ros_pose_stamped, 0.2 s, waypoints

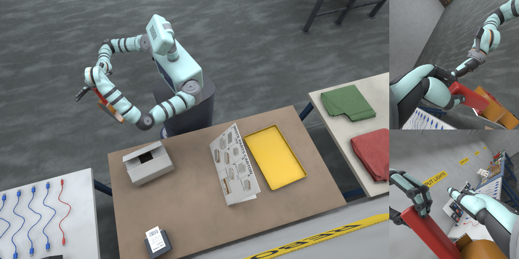R 491 -39 488, 13 99 1, 99 -13 3, 41, tips 58 73 73, 28 123 78, 5 132 82. L 461 -22 542, 0 0 -100, -42 91 0, 16, tips 13 -25 104, 21 -54 105, 2 -53 105. Base. Camera 420 828 1480, -23 -37 -90, -83 56 -2
right_pose: {position: {x: 0.4911, y: -0.0388, z: 0.4879}, orientation: {x: -0.522, y: -0.473, z: -0.540, w: 0.460}}
right_gripper: {position: 0.0412}
right_thumb: {thumb_x: 0.0578, thumb_y: 0.0735, thumb_z: 0.0729}
right_index: {index_x: 0.0285, index_y: 0.1228, index_z: 0.0782}
right_middle: {middle_x: 0.0046, middle_y: 0.1318, middle_z: 0.0816}
left_pose: {position: {x: 0.4613, y: -0.0218, z: 0.5424}, orientation: {x: 0.218, y: -0.976, z: -0.002, w: 0.001}}
left_gripper: {position: 0.0158}
left_thumb: {thumb_x: 0.0135, thumb_y: -0.0249, thumb_z: 0.1041}
left_index: {index_x: 0.0208, index_y: -0.0536, index_z: 0.1050}
left_middle: {middle_x: 0.0020, middle_y: -0.0530, middle_z: 0.1048}
base: {forward: 0.0000, left: 0.0000, turn_left: 0.000}

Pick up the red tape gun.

right_pose: {position: {x: 0.4904, y: -0.0379, z: 0.4876}, orientation: {x: -0.522, y: -0.473, z: -0.541, w: 0.460}}
right_gripper: {position: 0.0416}
right_index: {index_x: 0.0285, index_y: 0.1229, index_z: 0.0781}
right_middle: {middle_x: 0.0047, middle_y: 0.1318, middle_z: 0.0816}
left_pose: {position: {x: 0.4604, y: -0.0219, z: 0.5439}, orientation: {x: 0.217, y: -0.976, z: -0.002, w: 0.001}}
left_gripper: {position: 0.0005}
left_thumb: {thumb_x: 0.0180, thumb_y: -0.0562, thumb_z: 0.0891}
left_index: {index_x: 0.0168, index_y: -0.0328, index_z: 0.0960}
left_middle: {middle_x: 0.0032, middle_y: -0.0423, middle_z: 0.1001}
base: {forward: 0.0000, left: 0.0002, turn_left: 0.000}
